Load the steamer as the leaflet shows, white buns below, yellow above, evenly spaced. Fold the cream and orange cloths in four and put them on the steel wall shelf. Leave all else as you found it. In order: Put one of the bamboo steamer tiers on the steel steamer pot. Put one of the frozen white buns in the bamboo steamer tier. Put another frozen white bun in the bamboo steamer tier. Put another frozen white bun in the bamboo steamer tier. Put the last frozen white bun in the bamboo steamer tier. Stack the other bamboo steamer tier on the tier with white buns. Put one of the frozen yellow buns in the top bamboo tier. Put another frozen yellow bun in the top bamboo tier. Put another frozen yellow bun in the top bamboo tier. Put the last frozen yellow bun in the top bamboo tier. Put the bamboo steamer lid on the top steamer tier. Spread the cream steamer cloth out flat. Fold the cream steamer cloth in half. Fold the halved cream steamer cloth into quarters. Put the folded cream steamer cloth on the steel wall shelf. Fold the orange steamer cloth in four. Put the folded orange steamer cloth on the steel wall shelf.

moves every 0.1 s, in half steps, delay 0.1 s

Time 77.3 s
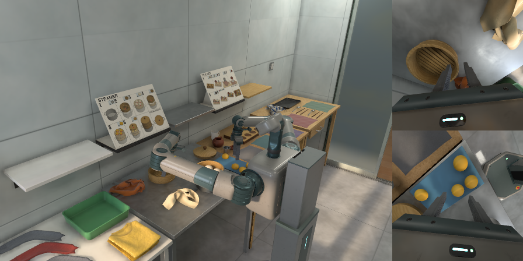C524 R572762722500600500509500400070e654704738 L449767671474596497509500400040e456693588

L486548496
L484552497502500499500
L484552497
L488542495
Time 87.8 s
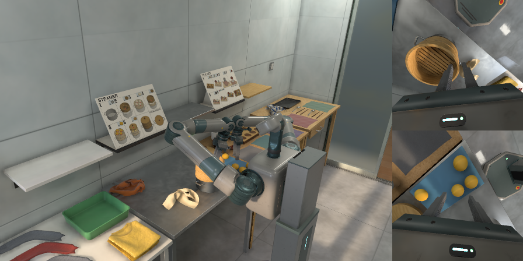C524 R571762722500600500509500400070e654704738 L527735648474597498508500400030e475662602

R501504497 L484496484501504497520
R501510497 L468494470501512496500
R499520496 L443492453499520492500
R499524496 L428492439499526490500e433526402
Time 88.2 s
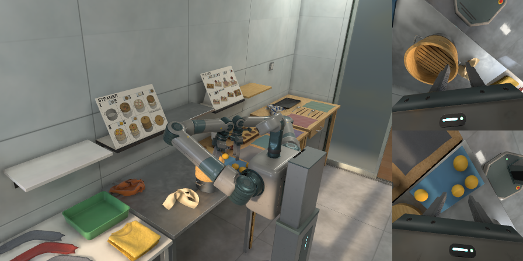C524 R572763723500600500509500400070e654705738 L523734646476597499504500400050e469664595

R499528496 L420490433499528490500
R501530497 L419490429499530490500
R501530497 L419490431499530490500
R499530498 L416494432499530490500
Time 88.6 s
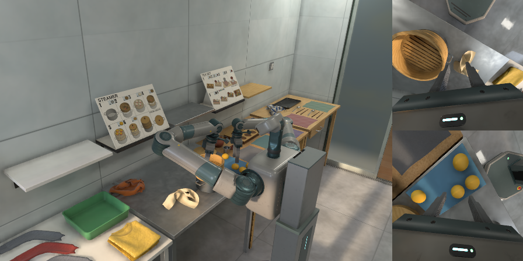C524 R571768722500600500509500400070e654706738 L511733636482598502489500401050e460668579

R499530498 L412500435497532490500
R499530498 L411506438495534491500e463554384
R501530497 L410512442495534491500e474550391
R501530497 L409516445495534491500
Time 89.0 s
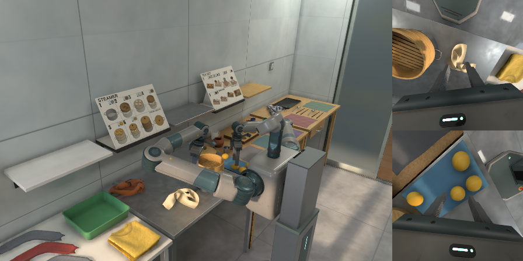C524 R571774722500600499509499400070e655709738 L496733625489599504470500405050e451677557

R501530497 L408520447495534491500
R500530500 L408520447493536492500
R500528500 L415518451493532492500
R499524498 L425516456496530493500
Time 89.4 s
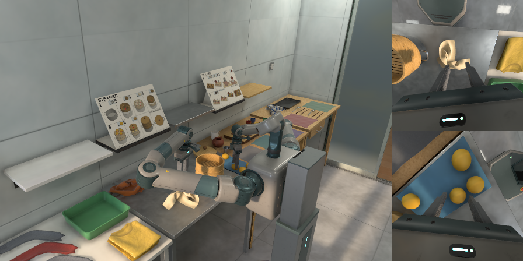C524 R571780722500600500509500400070e655712738 L478737615496600502448500415050e447689536

R501518497 L441512466496524495500
R502514499 L456510472497518497500
R502508499 L474504483
hold
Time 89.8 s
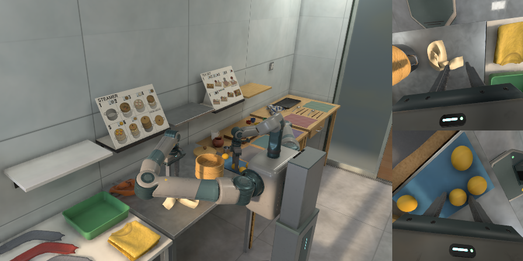C524 R571783722500600500509500400070e655713738 L467739609501600500437500423050e447693529

hold
hold
hold
hold
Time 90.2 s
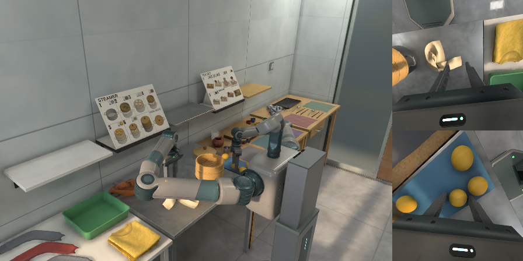C524 R571784722500600500509500400070e655713738 L467739609500600500436500423050e447693529

hold
L502500499
hold
hold
L502498499
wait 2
R501498497503500501497
hold
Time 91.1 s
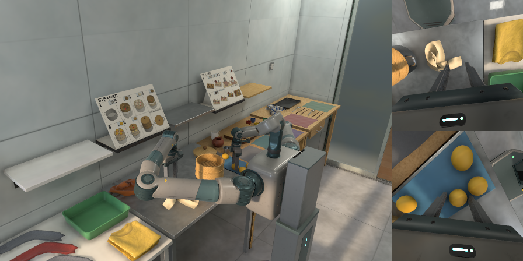C524 R571784722500600500509500400070e655713738 L467739609500600500436500423050e447693529

R501498497500500500497
hold
R500498500500500500497
hold
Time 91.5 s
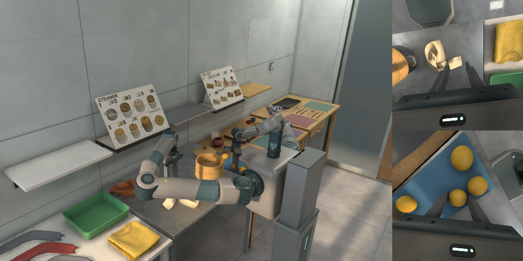C524 R571784722500600500509500400061e655713738 L467739609500600500436500423050e447693529

R501498497500500500497
R501498497
R501498497500500500497
hold
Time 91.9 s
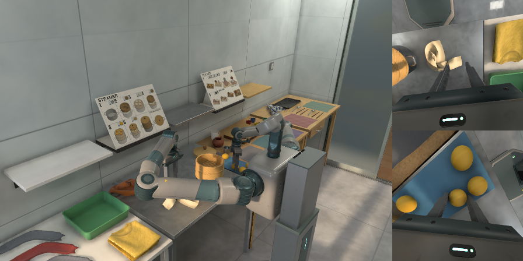C524 R571784722500600500509500400055e655713738 L467739609500600500436500423050e447693529

R502498499500500500497
hold
hold
hold
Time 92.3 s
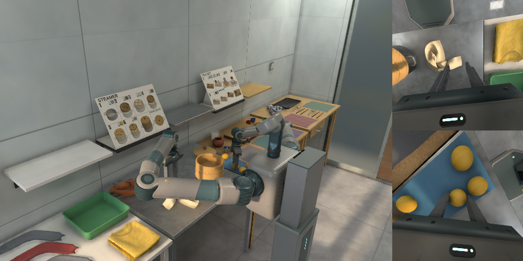C524 R571784722500600500509500400052e655713738 L467739609500600500436500423050e447693529

R499498498500500500497
R499498498500500500496
R499498498500500500509
R501498497500500500497
hold
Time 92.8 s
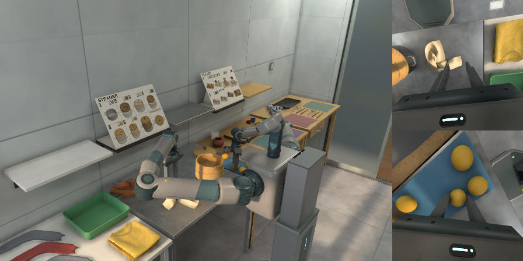C524 R571784722500600500509500400050e655713738 L467739609500600500436500423050e447693529

R502498499501500502496
R502498499501500502509
R502498499500500500497
R501500497500500500496
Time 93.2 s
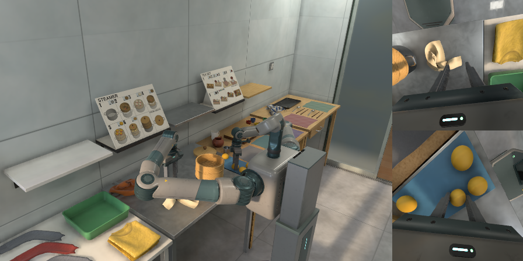C524 R571784722500600500509500400048e655713738 L467739609500600500436500423050e447693529

R499500498500500500509
R499500498500500500497
R502498499500500500509
R502498499
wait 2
R501476497
R499452498
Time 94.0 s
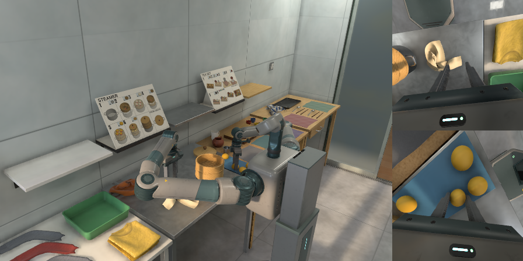C524 R571784722500600500509500400047e655713738 L467739609500600500436500423050e447693529

R497418497502500499500e490464503 Le499502504
R496398493e484456503 Le500498500
R487388485e472450505
R480386477
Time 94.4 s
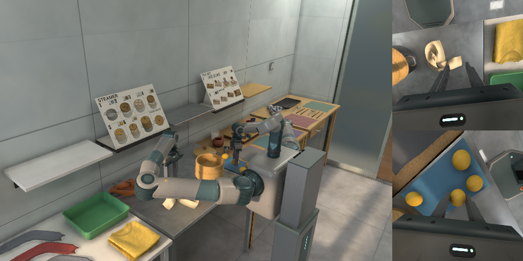C524 R571770722500600501509501400047e654706738 L467739609500600500436500423050e448693529

R472388471
R466390467
R463394463
R461394462
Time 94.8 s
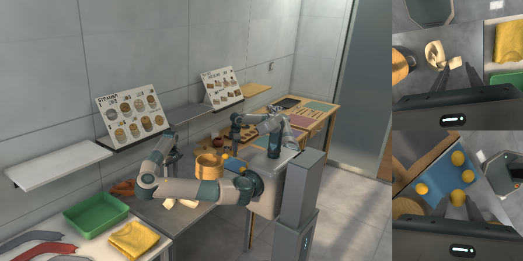C524 R566753718500600501509501400047e647700739 L467739609500600500436500423050e448693529

R455402456
R446412448e422430491
R434436437e416426487
R425456429e407436483
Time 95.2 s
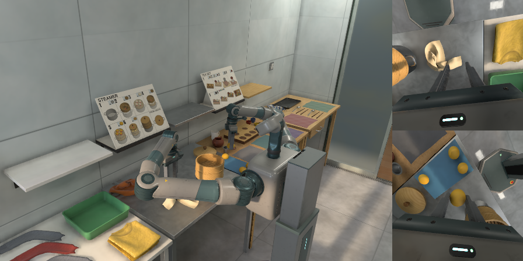C524 R558736711500600501509501400047e635690738 L467739609500600500436500423050e448693529

R419478423e395458481
R416490420e390472478
R415498418e389480474
R413498418e390482470
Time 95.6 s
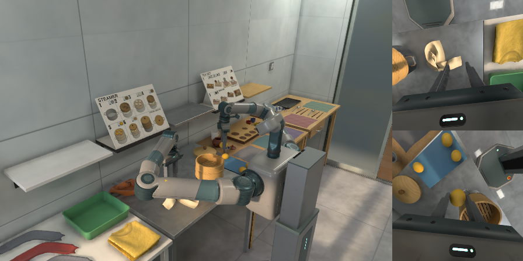C524 R544730698501600501509501400047e618680735 L467739609500600500436500423050e448692529

R416498420
R416498420
R416500420
R416500422
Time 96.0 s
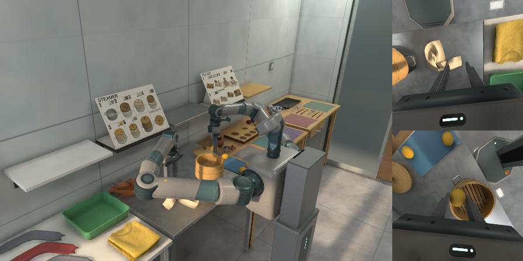C524 R529730684501600501509501400047e598677729 L467739609500600500436500423050e448692529

R422504426
R434510437e423496455
R456520455
R478528476
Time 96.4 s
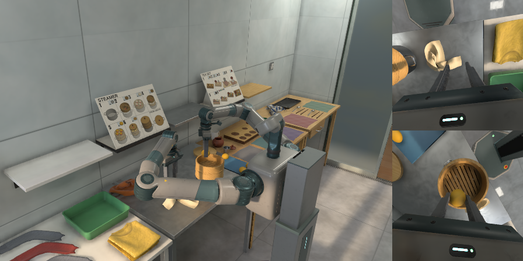C524 R514731671501600501509501400047e581675721 L466739609500600500436500423050e448692529

R493522492
hold
hold
hold
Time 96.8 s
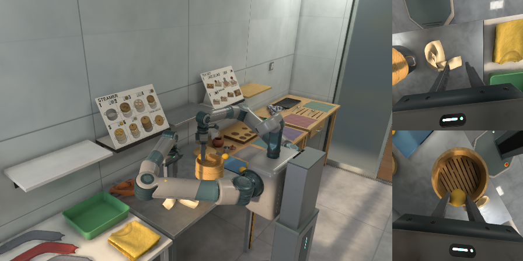C524 R511735668500600501509501400047e578677719 L467739609500600500436500423050e448692529

hold
hold
R504500501
R505500503
hold
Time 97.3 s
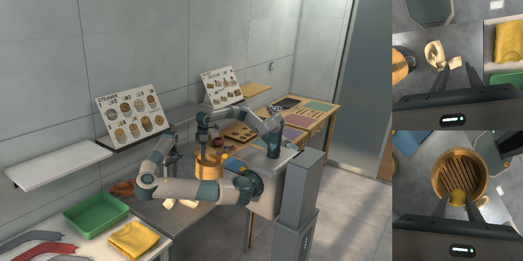C524 R511735668500600501509501400047e578677719 L467739609500600500436500423050e448692529

R505498503
hold
hold
hold
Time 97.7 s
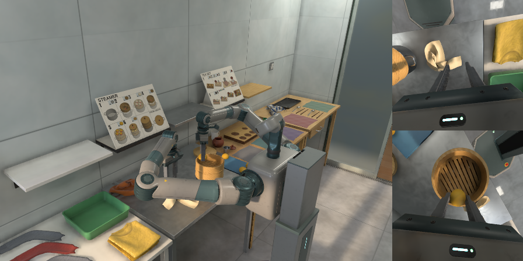C524 R511735668500600501509501400047e578677719 L467739609500600500436500423050e448692529

R502506499
R502516499
R504530499
R504538499
R504544499
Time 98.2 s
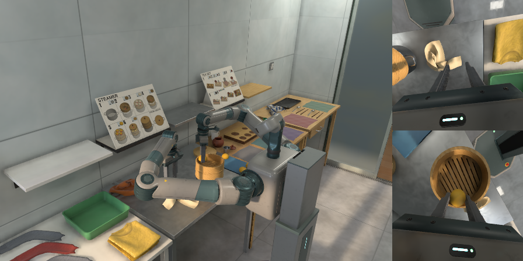C524 R511739668500600501509501400047e578678720 L467739609500600500436500423050e448692529

R502544499498500501500
R502540499
R502536499
R504528499
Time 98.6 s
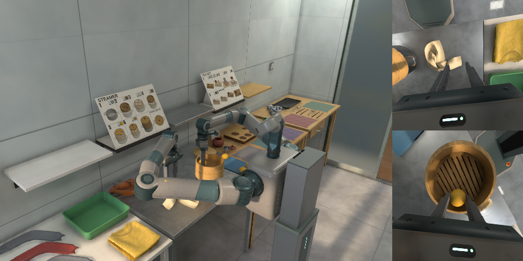C524 R511747668500600500509500400047e577683721 L467739609500600500436500423050e448692529

R502522499
hold
hold
R504500501
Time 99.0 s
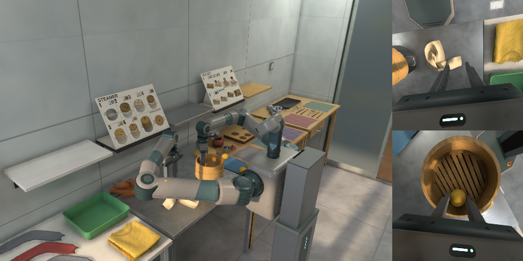C524 R511750668500600500509500400047e577686722 L467739609500600500436500423050e448692529

hold
hold
R502498499500500500512
R502498499
hold
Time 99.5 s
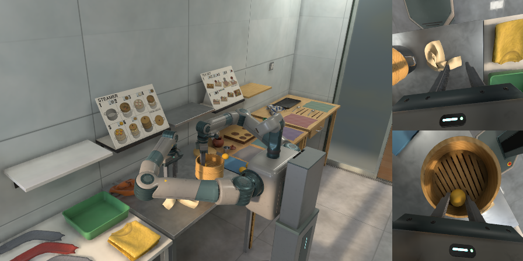C524 R511750668500600500509500400052e577686722 L467739609500600500436500423050e448692529

hold
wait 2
R504486499
R504472499
R502454499
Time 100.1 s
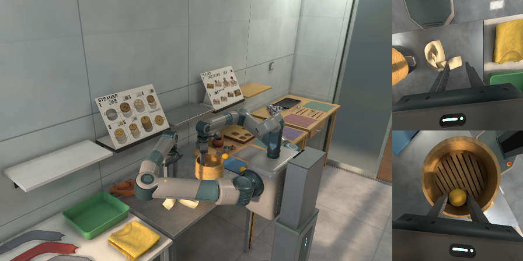C524 R511749668500600500509500400059e577686722 L467739609500600500436500423050e448692529

R503444501
R503438501e504464492
R503436501e506462492
R502448499
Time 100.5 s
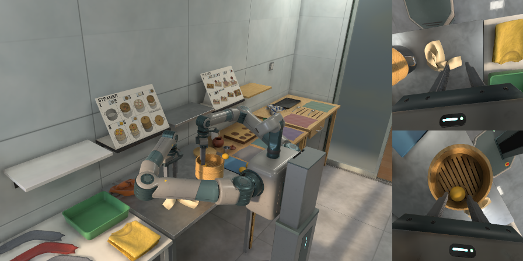C524 R511740668500600500509500400059e578681721 L467739609500600500436500423050e448692529

R504462499
R504478501
hold
R503496501
